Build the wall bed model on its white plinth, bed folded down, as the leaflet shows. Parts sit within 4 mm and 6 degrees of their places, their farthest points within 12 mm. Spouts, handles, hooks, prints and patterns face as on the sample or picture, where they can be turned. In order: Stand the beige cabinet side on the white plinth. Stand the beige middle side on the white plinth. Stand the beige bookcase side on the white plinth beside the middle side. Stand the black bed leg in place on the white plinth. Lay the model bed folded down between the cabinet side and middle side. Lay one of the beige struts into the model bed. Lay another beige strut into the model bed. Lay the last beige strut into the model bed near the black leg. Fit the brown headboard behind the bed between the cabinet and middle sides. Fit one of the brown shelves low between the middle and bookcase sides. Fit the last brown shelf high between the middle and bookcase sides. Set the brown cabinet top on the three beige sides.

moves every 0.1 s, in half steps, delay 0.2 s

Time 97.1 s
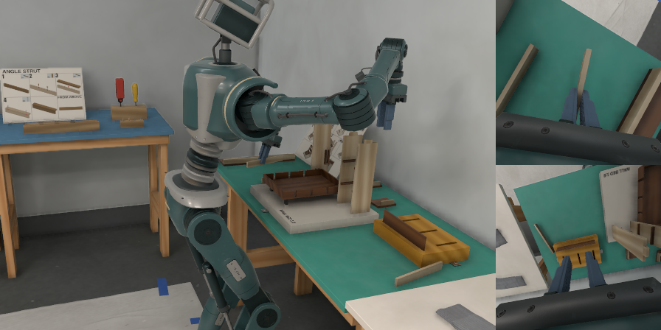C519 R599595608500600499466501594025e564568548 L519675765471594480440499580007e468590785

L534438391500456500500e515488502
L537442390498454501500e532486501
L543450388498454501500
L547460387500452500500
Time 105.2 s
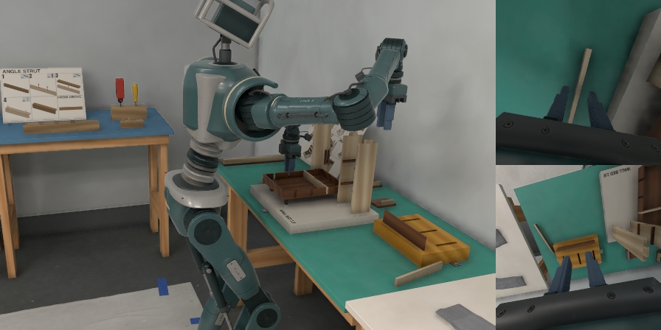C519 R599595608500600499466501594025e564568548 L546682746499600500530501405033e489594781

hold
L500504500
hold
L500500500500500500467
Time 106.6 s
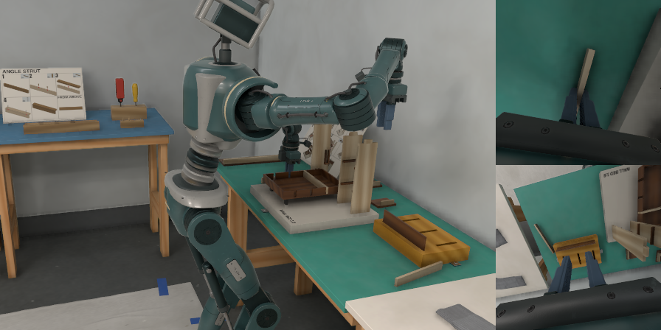C519 R599595608500600499466501594025e564568548 L546687746499600500530500405007e491596781

L488456487500514500500
L478442475500526500500
L467432466501536502500
L459428456501548502500
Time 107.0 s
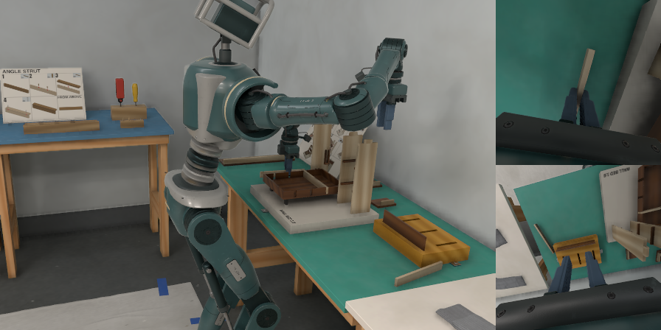C519 R599595608500600499466501594025e564568548 L544680744499600500524500403007e488594782

L456430446500556500500
L467440435500562500500e512474498
L485452425500562500500e541478491
L506470412499562502500e577488478
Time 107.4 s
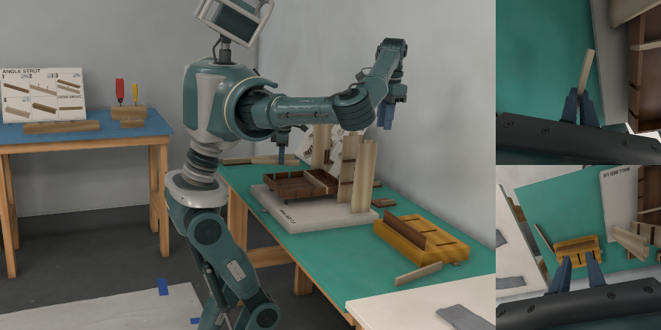C519 R599595608500600499466501594025e564568548 L536665734500600501487501401007e484588783

L523484403499562502500e600496465
L537494396498562501500
L545498394500560500500
L548498397500560500500
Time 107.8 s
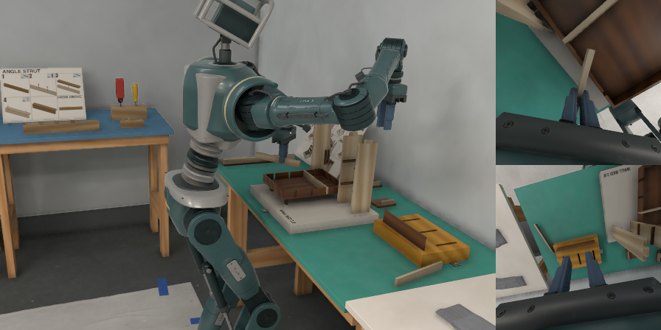C519 R599595608500600499466501594025e564568548 L539659712499600500439500421007e505585776

L549496401498558499500
L546500417498550499500
L537506436498540501500
L526512456500528500500
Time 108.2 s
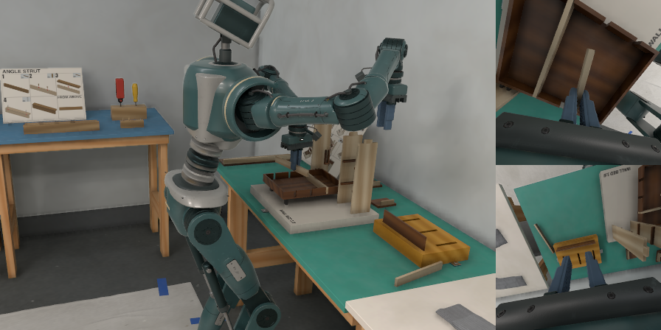C519 R599595608500600499466501594025e564568548 L548659694499600500414499448007e521586764

L517516474499518498500e521500475
L509518489499510498500e509502489
L504514499
L500508500
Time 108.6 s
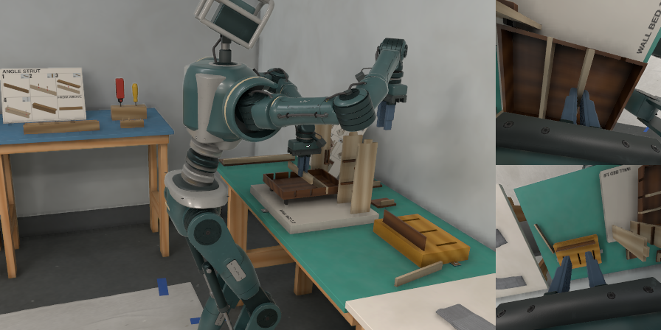C519 R599595608500600499466501594025e564568548 L553662685500600500406500466007e530588754

hold
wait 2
L500502500
L500504500499500502500
L500506500
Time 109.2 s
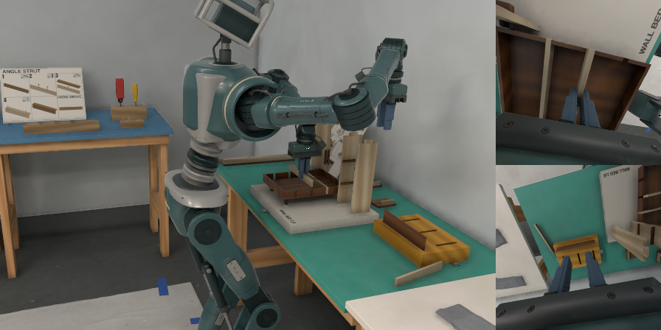C519 R599595608500600499466501594025e564568548 L553663685500600500406500466007e530589754

L500508500
L501510502
L500510500
L500510500
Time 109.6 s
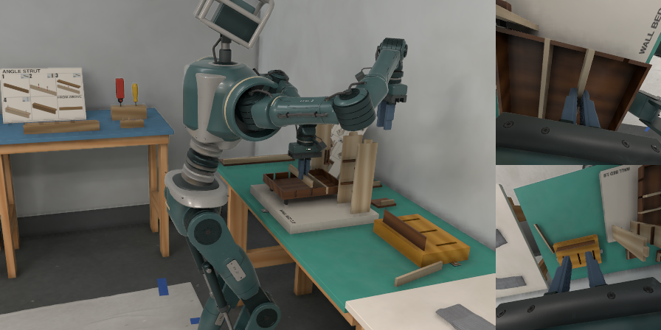C519 R599595608500600499466501594025e564568548 L553664685498600499406498466007e530589754

L500512500
L500512500
L500512500
L500512500
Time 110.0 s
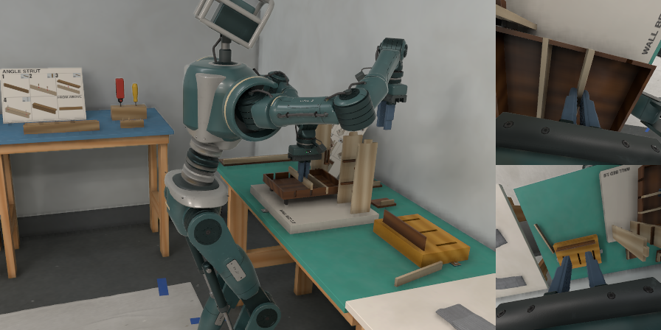C519 R599595608500600499466501594025e564568548 L553666685498600500406498466007e530591754

L500510500
L500510500
L500510500
L500510500
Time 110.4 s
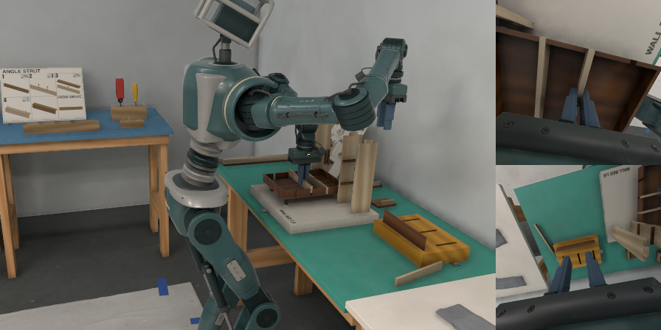C519 R599595608500600499466501594025e564568548 L553669685498600500406498466007e530592754

L500510500
L500508500
L501504502
hold
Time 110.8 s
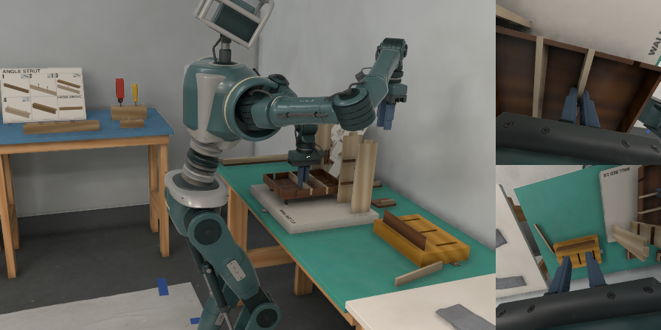C519 R599595608500600499466501594025e564568548 L553671685498600500406498466007e530593753

L501504502
hold
hold
L500500500
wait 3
L500500500500500500517
hold
hold
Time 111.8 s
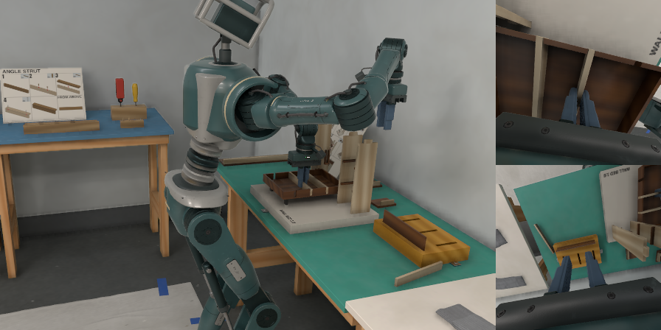C519 R599595608500600499466501594025e564568548 L553671685498600500406498466007e530594753

hold
hold
hold
R505512496500506500509 L500494500
R510526493500516500500 L501484502
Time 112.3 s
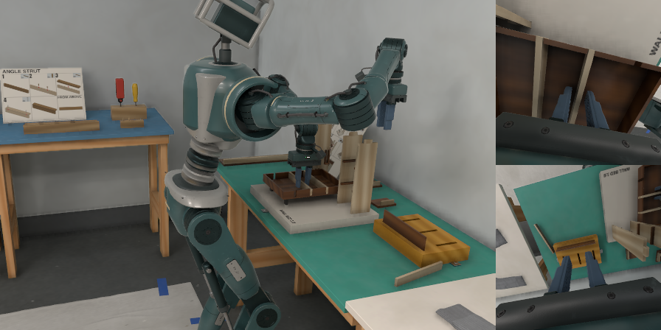C519 R599595608500600499466501594025e564568548 L553671685498600500406498466024e530594753

R516542485500528500500 L499468509
R521552479500540500500 L495454518
R525558471500552500500 L492438536
R526558469500560500500 L491428553
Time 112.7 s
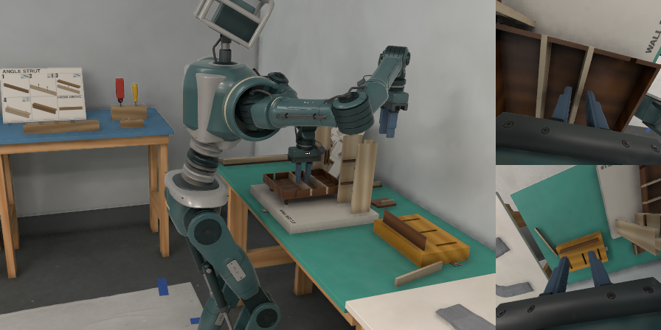C519 R602601605500600499480501598034e563570547 L553667686499600500406498466024e529592754

R525552467500562500500 L488420571
R521546466500564500500 L486418584
R520542464500566500500 L484418591
R520542464500566500500 L485418593
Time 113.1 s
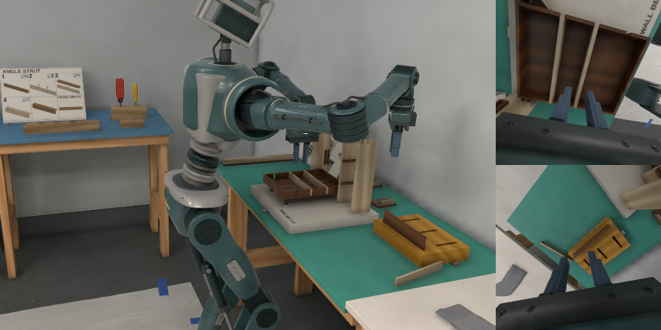C519 R607613599500600499523501597034e561575543 L551651699499600499406499466024e521583764

R521542466500566500500 L485418593
R521542466500564500500 L484420591e414462539
R520542464500564500500 L485420593e419468529
R520542464500566500500 L485418593
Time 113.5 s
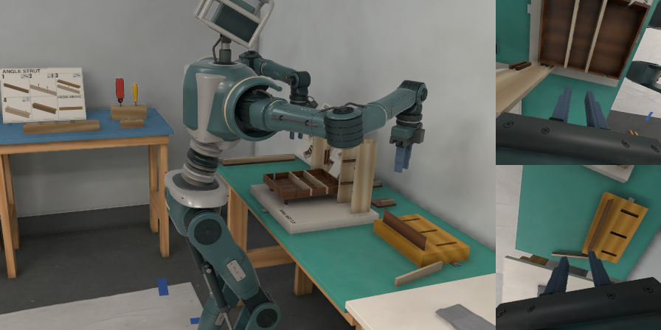C519 R611622591500600500566501575034e558578541 L548633718499600499406498466024e503575776

R521542466500566500500 L485418593
R521542466499566498500e493502496 L485418593
R520542464499564498500 L485418593
R521542466500564500500 L484420591502500499500
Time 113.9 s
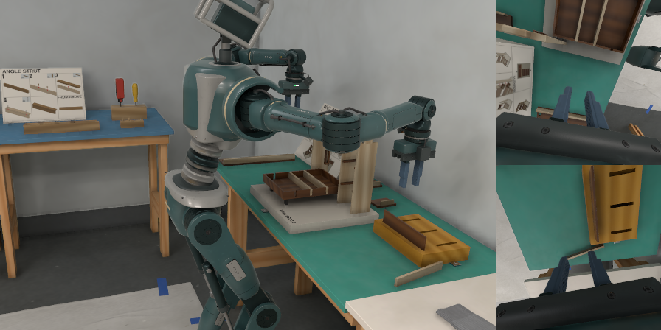C519 R616632583499600500595501530034e556580539 L544614741499600499406498466024e483569783

R522552468500566500500 L487430579
R522556470498566501500 L489442566
R520562471498564501500 L492458549
R521568473500564500500 L495472531
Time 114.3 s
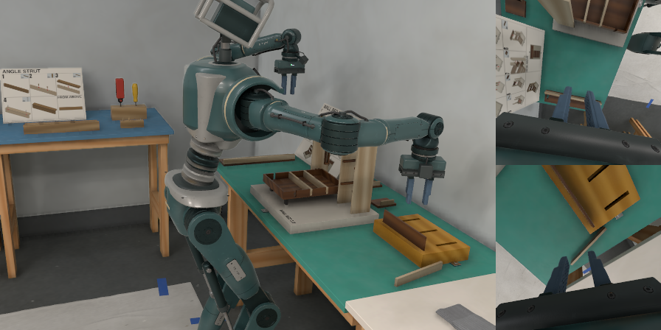C519 R621643576500600499598500482034e556582539 L542598758499600499406499466024e475568783

R521574473499566498500 L496488516
R521574475499564498500
R520572477500558500500
R516568478500552500500e520512517 L502500499
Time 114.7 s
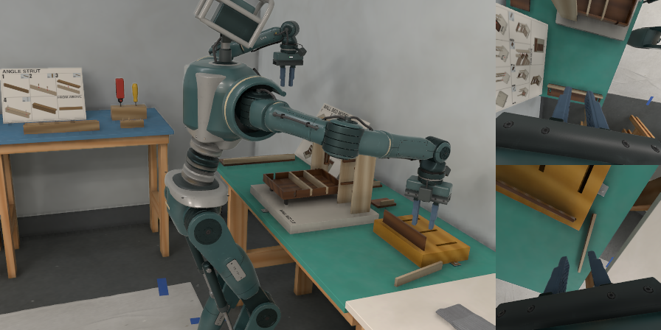C519 R624656571500600499583500444034e557584540 L541595762499600499406499466024e475567783

R514560483500540500500
R511548488499528498500
R505534494500514500500
R502520499500506500500
